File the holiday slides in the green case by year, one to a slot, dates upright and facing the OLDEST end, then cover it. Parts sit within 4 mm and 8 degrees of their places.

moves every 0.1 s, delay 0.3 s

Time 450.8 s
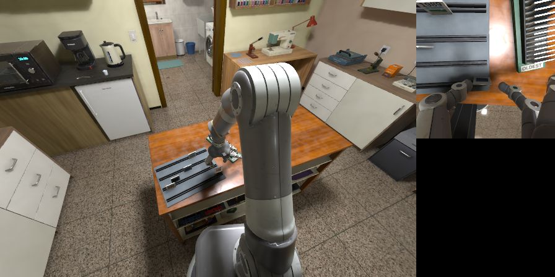C547 R514683375505600503591494541056t500459676i530625656m500539678r470625656e523536313

hold
hold
hold
R500503500
R500506500
R500509500
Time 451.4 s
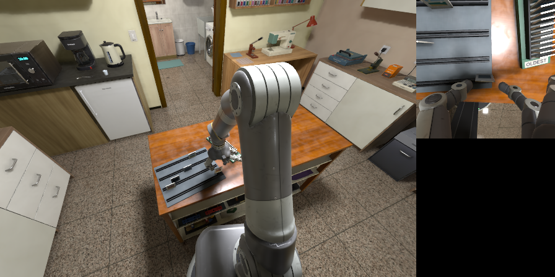C547 R513684374505600502591494540056t500459676i530625656m500539678r470625656e523536314

R500512500
R500512500
R500510500
R500506500
R500504500
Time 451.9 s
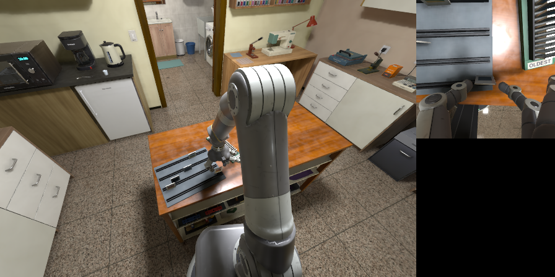C547 R513688374505600502591494540056t500459676i530625656m500539678r470625656e522539317

hold
hold
hold
Rt500506500i500501499m500494500r500501499
hold
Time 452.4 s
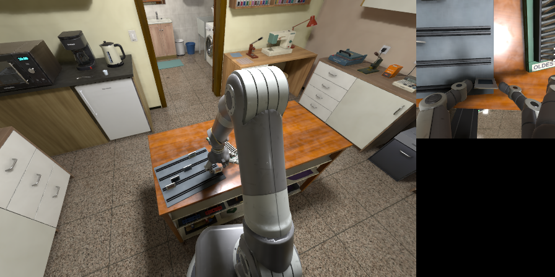C547 R513691374505600502591494540056t500459676i530625656m500539678r470625656e522540319

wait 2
Rt500504499m500496500
Rt500505499m500494500
Rt500506499m500492500
Rt500507499m500491499
Rm500490498
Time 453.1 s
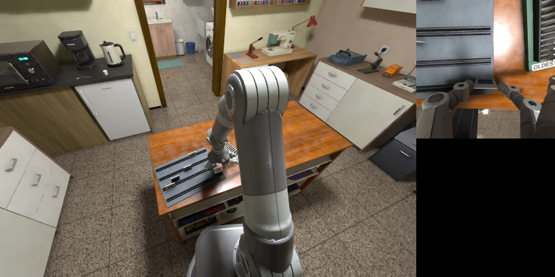C547 R513691374505600502591494540047t500464676i530626656m500534678r470626656e522540319

R500500500500499500500t500507498m500488496
hold
hold
R500496500
R500491500
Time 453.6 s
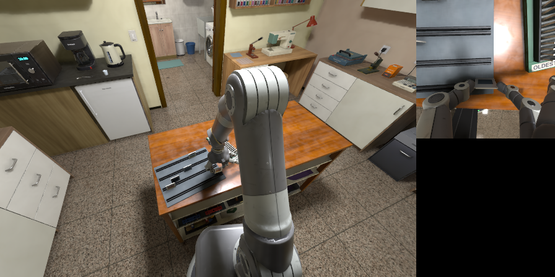C547 R513691374505600502591494541045t500465676i530626655m500533678r470626656e522540319

R500480500
R500471500
R500467501
R500469504
R500478512500499500500
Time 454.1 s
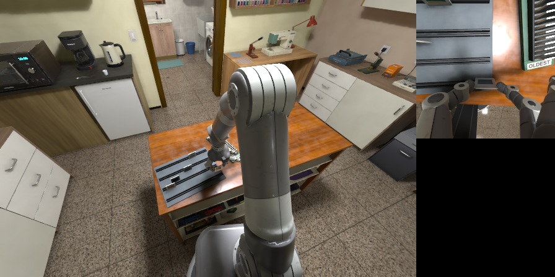C547 R513683374505600503591494541045t500465676i530626655m500533678r470626656e523536313

R501488522499497500500
R502496534499496499500
R502500543500495500500
R502501548500494500500
R502500552500493500500
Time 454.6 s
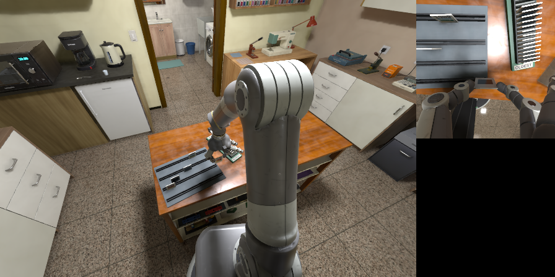C547 R513672384506600502589494545045t500465676i530626655m500533678r470626656e524535312

R501501553500493500500e504524533
R502502552501493500500e505526532
R503503552501493500500
R502503550501494500500
R501504543501495500500
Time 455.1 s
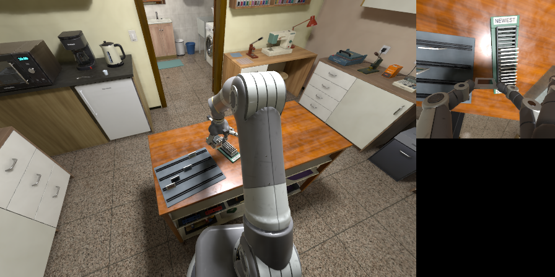C547 R514673412505600502583494556045t500465676i530626655m500533678r470626656e525548330

R501504533501496500500
R501502521501497500500
R501501511
R500502504
R500502501
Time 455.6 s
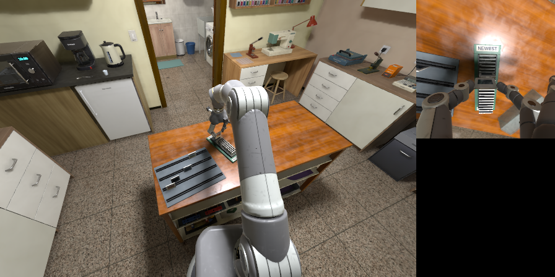C547 R515675433505600502577494563045t500465676i530626655m500533678r470626656e525563343

R500502500501500501500
hold
hold
hold
hold
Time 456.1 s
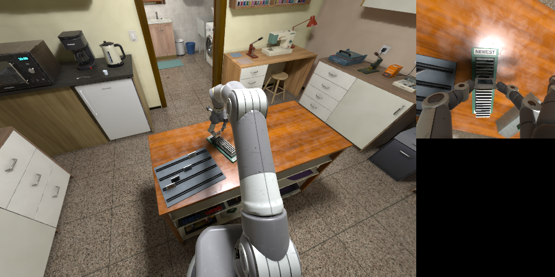C547 R515676434504600503577494564045t500465676i530626655m500533678r470626656e526564344

R500503499502500498500
R500506498503500496500
R498511497504500494500
R498515498505500494500
R498515498503500496500
R500512499
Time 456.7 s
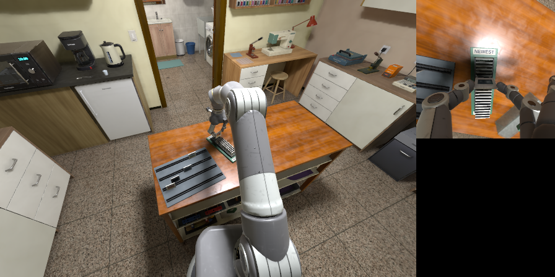C547 R515678434508599507577489563045t500465676i530626655m500533678r470626655e523563343

R500508500
R500505500
R499504499
R498504498
R499504499499500501500
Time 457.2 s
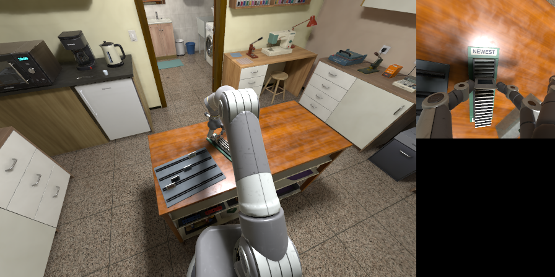C547 R514684433513599510576483563045t500465676i530626655m500533678r470626655e520565343

R501506501498500503500
R503509503496500505500t500501500m500499500
R504510503495500506500m500498500
R503508502496500505500m500496500
R501505501m500494499
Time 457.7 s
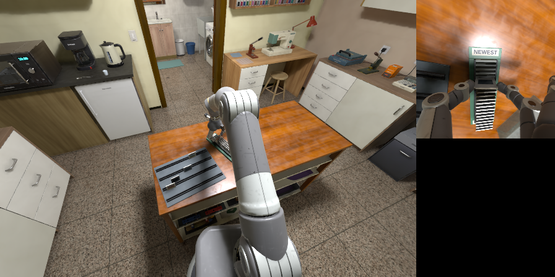C547 R514687433510599508577487563045t500465676i530626655m500534678r470626655e522568346

Rt500502500m500492499
Rt500503500m500491499
hold
hold
Rt500501500m500500499
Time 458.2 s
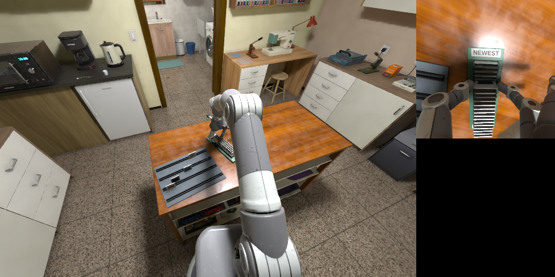C547 R515690434505600503577494564046t500464676i530626655m500533678r470626655e525571348

R500500499m500500499
R500497499t500499500m500501500
R500493500t500498500m500501500
R500486500t500496500m500503500
R500481500t500495500m500504500
R498481497500497500500i500499501m500505500r500499501
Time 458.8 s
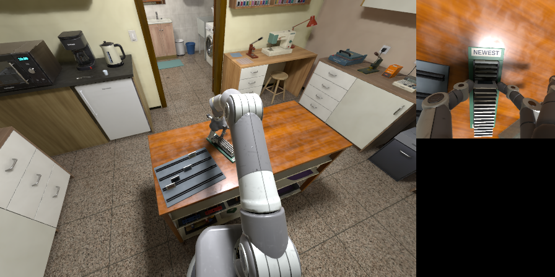C547 R515689434505600503577494563048t500463677i530626655m500535679r470626655e525570347

R495485494500493500500t500498500m500503500
R489491488500486500500
R483496480500478500500t500500499
R478499474500471500500
R476499470499466500500
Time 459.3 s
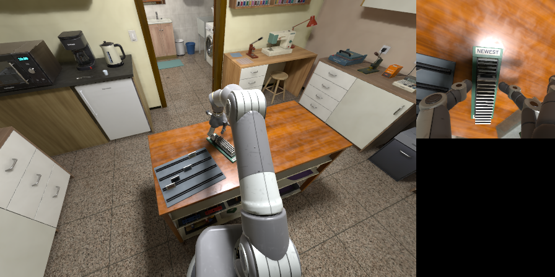C547 R514681432505600504572494569057t500459677i530626656m500539678r470626656e525563343

R475500469499465500500e506484487
R474500469500465500500e507486488
R473500468499464500500
R473500468499464500500
R474500469499465500500
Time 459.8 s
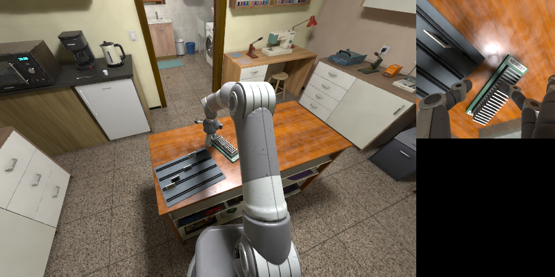C547 R501680416502600506519494598057t500459676i530625656m500539678r470625656e528553335

R474500469499465501500
R474499469499465501500
R474500469500464500500
R474500469500464500500
R473500468499465500500
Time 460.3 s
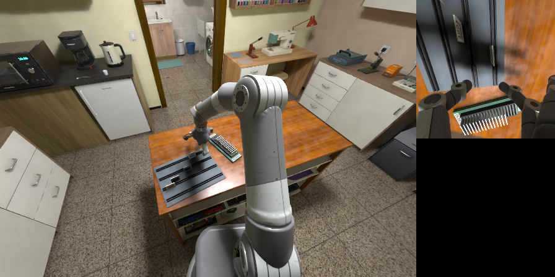C547 R486680399497600506451494587058t500459676i530625656m500539678r470625656e529548330

R473500469499465500500
R473500469499464500500
R474501469499465500500
R474502469499465500500
R473504470500465500500
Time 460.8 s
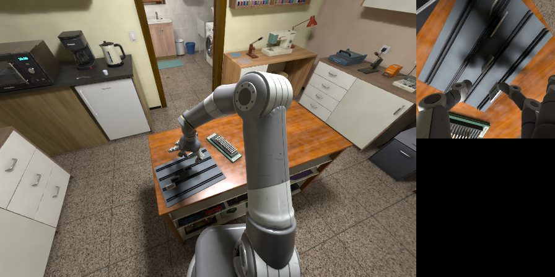C547 R471680381495600503406494534058t500459676i530625656m500539678r470625656e528546328

R474505470500466501500
R478505474499471500500e497507508
R483505480499477500500e496508508
R489504487499485500500
R494502493500492500500
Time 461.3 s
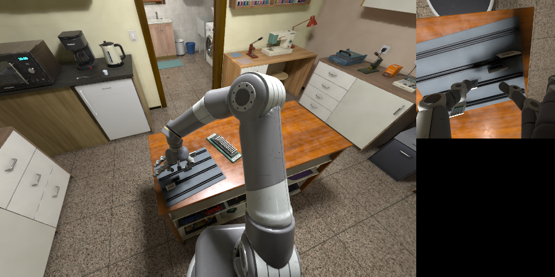C547 R457682364495600499405494468058t500459676i530625656m500539678r470625656e526548330

R498502497
hold
R500501501
hold
hold
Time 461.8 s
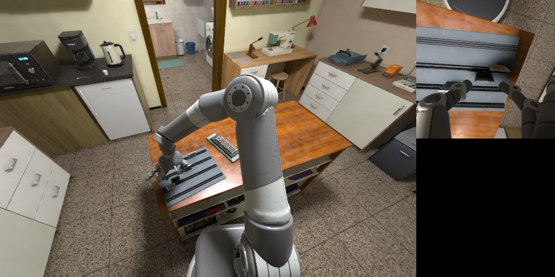C547 R452684358495600497414495449058t500459676i530625656m500539678r470625656e524550331

R501503500
R501506501
R500509501500500501500
R500511501
R501511501500500500500
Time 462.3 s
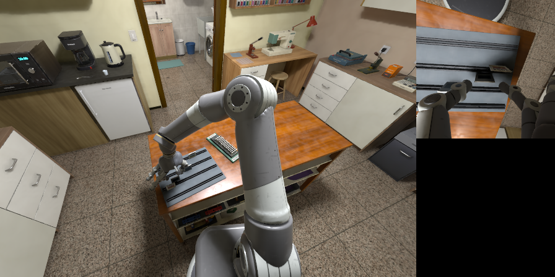C547 R452685359495600497414494450058t500459676i530625656m500539678r470625656e523550332

R500510500
R500507499
R500504500
hold
hold
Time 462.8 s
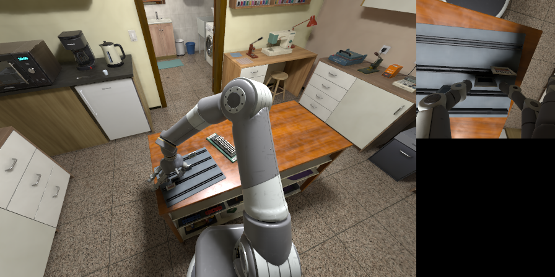C547 R452691359495600497414494450058t500459676i530625656m500539678r470625656e522553334

hold
Rt500507500i500501499m500493499r500501499
hold
Rm500494500
Rt500503500
Rt500503500m500496500
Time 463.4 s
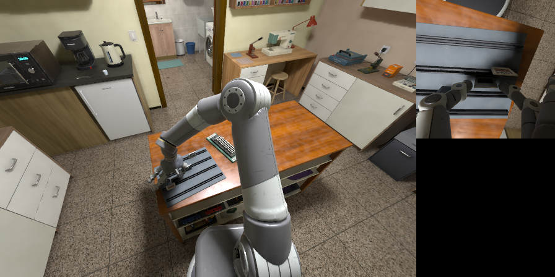C547 R452691359495600497414494450049t500462676i530626656m500535678r470626656e522553334

Rt500504501m500494500
Rt500506500m500493499
Rm500492499
Rt500507499m500491498
Rt500507498m500490497
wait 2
R500496500
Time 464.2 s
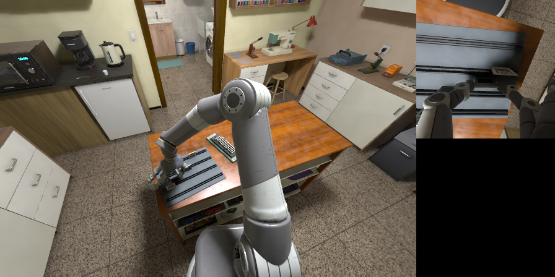C547 R452691359495600497414494450045t500465677i530626655m500534679r470626656e522553334

R500491500
R500481500
R500471499
R501467500500501500500
R503469502500502500500
R506478507499507500500
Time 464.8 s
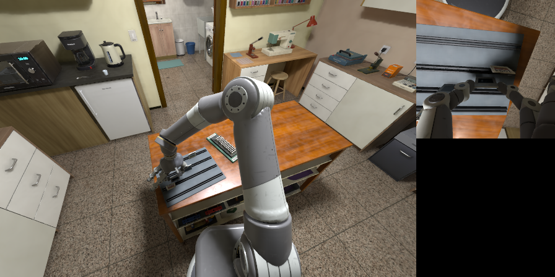C547 R452685359495600497414494450045t500466676i530626655m500534678r470626656e524549331

R509487512499514500500
R515495519500521500500
R520499525500527500500
R524501528500532500500
R525501530500534500500
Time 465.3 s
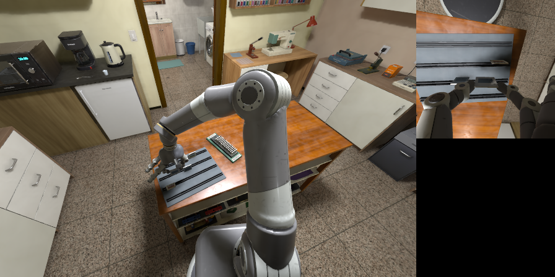C547 R455672363494600498407494464045t500466676i530626655m500534678r470626655e528544325

R525499531500534500500
R525499531500534500500
R525500530500534499500
R525500530500534499500e502503505
R525500531501534500500
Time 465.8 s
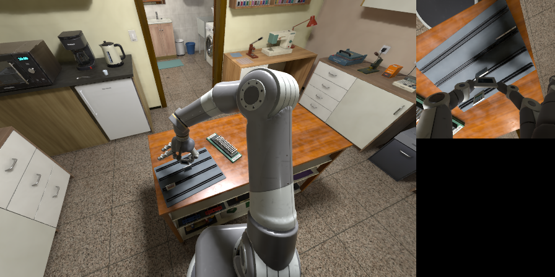C547 R469672380494600501404494526045t500466676i530626655m500534678r470626655e530543325

R526501531501534500500
R524500530500534500500
R524499530500534500500
R525500531501534500500
R525500530501534500500
